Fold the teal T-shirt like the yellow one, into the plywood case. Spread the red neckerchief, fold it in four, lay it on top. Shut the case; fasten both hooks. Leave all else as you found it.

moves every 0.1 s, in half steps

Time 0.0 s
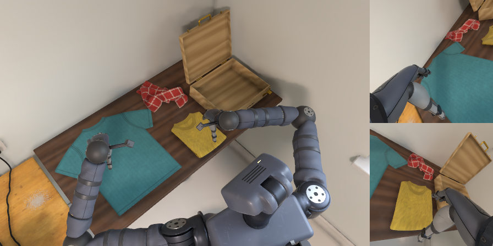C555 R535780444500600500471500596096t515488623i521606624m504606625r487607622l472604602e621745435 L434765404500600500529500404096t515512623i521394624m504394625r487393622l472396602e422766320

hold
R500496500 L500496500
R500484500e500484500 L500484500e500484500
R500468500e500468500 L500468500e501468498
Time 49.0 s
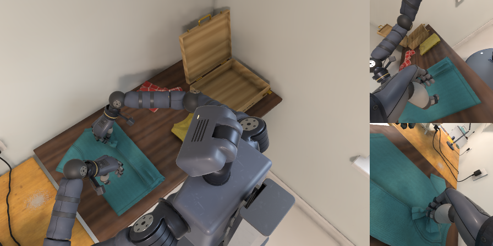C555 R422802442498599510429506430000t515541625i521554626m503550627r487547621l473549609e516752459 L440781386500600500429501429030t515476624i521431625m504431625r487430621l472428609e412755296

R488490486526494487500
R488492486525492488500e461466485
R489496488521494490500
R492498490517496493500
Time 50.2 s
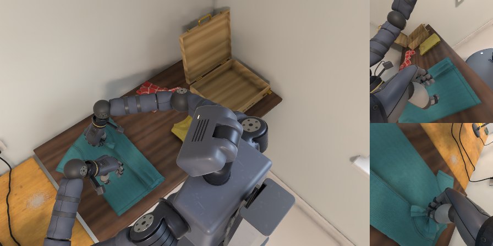C555 R419801439511592537437535431000t515542625i521554626m503550627r487547621l473549609e504743452 L440781386500600500429501429030t515476624i521431625m504431625r487430621l472428609e412755296

R490508493520496482500
R491508492521496480500
R491508492521496480500
R493508493519498484500
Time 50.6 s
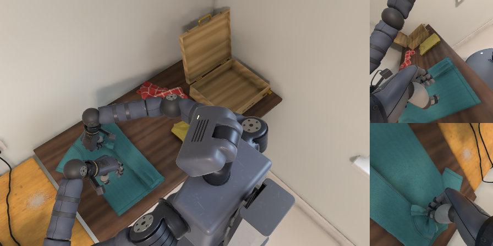C555 R417803438522583551445554436000t515542625i521554626m503550627r487547621l473549609e494740441 L440781386500600500429501429030t515476624i521431625m504431625r487430621l472428609e412755296

R495506494514498488500
R497502498509498494500
R500500500
hold
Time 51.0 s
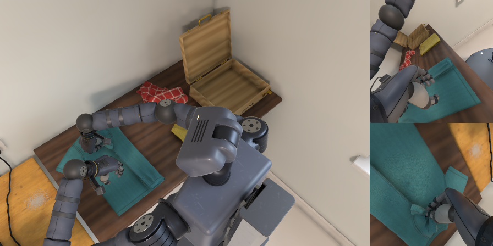C555 R416803437526578557449562440000t515542625i521554626m503550627r487547621l473549609e491739435 L440781386500600500429501429030t515476624i521431625m504431625r487430621l472428609e412755296

hold
hold
hold
R498500499496500502500t505540478i498476489
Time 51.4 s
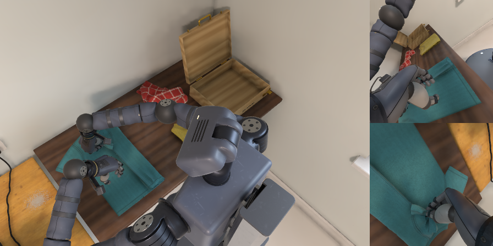C555 R416803437526578557449561439000t515542625i521554626m503550627r487547621l473549609e491739435 L440781386500600500429501429030t515476624i521431625m504431625r487430621l472428609e412755296

R497498498494500505500t503528486i499485493m502494495r500506501l498505501
R497498498494500508500t501503496i500505499m501510500r500511500l498514501
R497498498494500508500t500484499i500514500m501515499r499519500l499521501
R497498498493500510500t499480500i500517500m501514499r500514500l501515500
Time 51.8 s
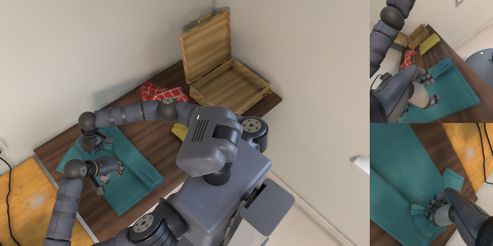C555 R415803436521582553446555437010t516537623i521562626m504561626r487561622l471566611e492740438 L440781386500600500429501429030t515476624i521431625m504431625r487430621l472428609e412755296

R497498498493500510500t499480501i500513499m500513499r501509500l501507499
R497500498493500507500t500492500i500504499m500507499r501506500l501504499
R498500496493500507500t500499500m500503500
R497498498494500508500
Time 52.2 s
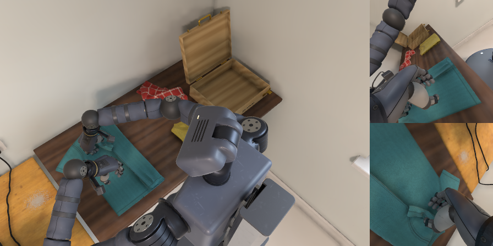C555 R414803435516586549442548434031t515524624i521570625m504570625r488569622l472571609e495741441 L440781386500600500429501429030t515476624i521431625m504431625r487430621l472428609e412755296

R497498498494498508500
R497498498494498508500
R497500498494500508500
R498500499
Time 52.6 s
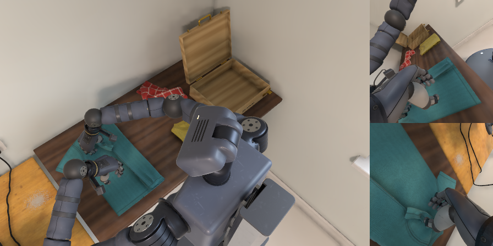C555 R413803435511589545440542432031t515524624i521570625m504570625r488570622l472572609e497742444 L440781386500600500429501429030t515476624i521431625m504431625r487430621l472428609e412755296

R500500500497500500500
hold
hold
R503492502495500504500t500504500i500496500m500496500r500496500l500496500
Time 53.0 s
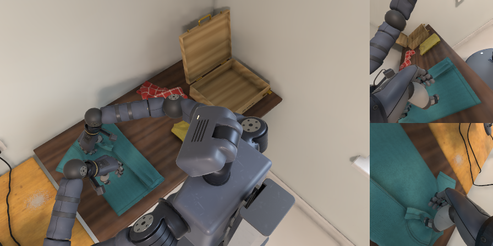C555 R413803435510589544440541431030t515524624i521570625m504569625r488570622l472572609e498743444 L440781386500600500429501429030t515476624i521431625m504431625r487430621l472428609e412755296

R507486507489500505500t500505500m500495500r500495500l500495500
R510482514485500504500t500505500i500496500m500495500r500495500l500495500e517494524
R510482514481500506500t500504500i500496500m500495500r500495500l500494500
R512488518480500508500t500504500i500496500m500495500r500495500l500494500
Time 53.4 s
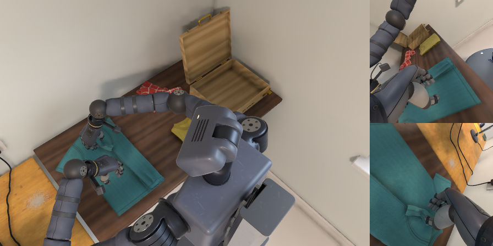C555 R415799437506594532439529427019t515530624i521564625m504563626r488563622l472565609e502742450 L440781386500600500429501429030t515476624i521431625m504431625r487430621l472428609e412755296

R517496521477500508500i500495500m500495500r500495500l501494500
R521500526474502509500t500504500i500495500m500495500r500495500l501494500
R524504532473502511500t500504500i500495500m500495500r500495500l500494500
R526504533472502512500t500504500i500495500m500494500r500495500l500494500
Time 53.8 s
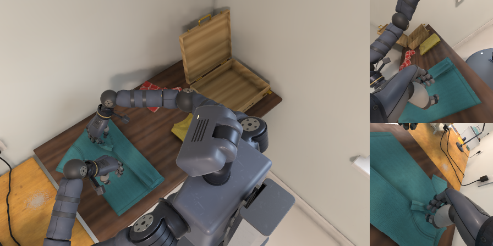C555 R420800442499599513436510423008t515535624i521558625m504557626r488557622l472557610e510747456 L440781386501600500429501429030t515476624i521431625m504431625r487430621l472428609e412755296

R524506532473502511500t500504500i500495500m500494500r500495500l500495500
R521510526480502508500t500504500i500495500m500495500r500495500
R516514519487502505500t500504500i500495500
R510518510t500504500i500496500
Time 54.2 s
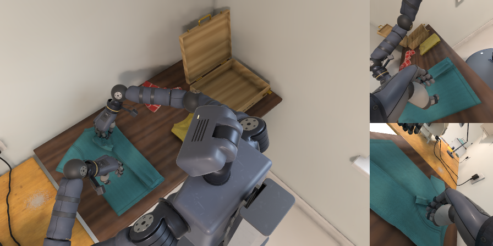C555 R423802447493600500435495424000t515539624i521553626m504551626r488551622l472553610e517753459 L440781386500600500429501429030t515476624i521431625m504431625r487430621l472428609e412755296

R507526505497500500500t500504500
R503532502t500505499i499496499m500498499
R502532501t502517493i499490496m500495497
R502520501t503527487i498484493m500492496
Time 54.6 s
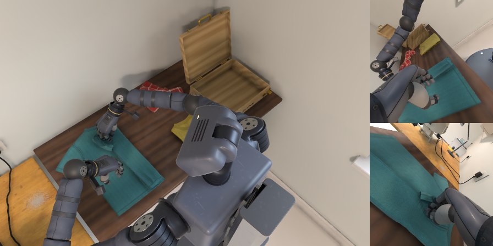C555 R424809447493600499435495424000t515543624i521551626m504549625r488551622l472553610e518756457 L440781386500600500429501429030t515476624i521431625m504431625r487430621l472428609e412755296

Rt504530484i498482491m501490495r500496500l500496500
R500500500t506534480i497478489m501489495
Rt506532481
hold
hold
